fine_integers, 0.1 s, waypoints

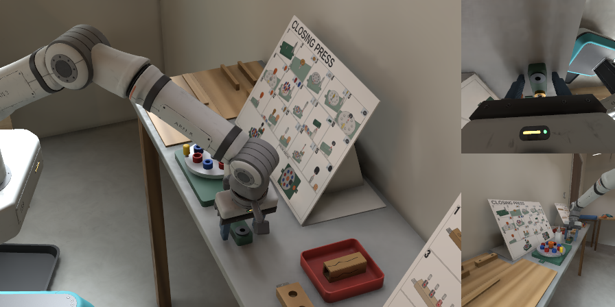R 658 -210 11, -12 32 -94, -94 -35 0, 57. Camera 666 -1383 991, -2 83 -56, 100 1 -2
65835,-21001,1107,-23972,16612,4172,5689

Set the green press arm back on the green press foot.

65843,-21013,1145,-24054,16514,4166,1689
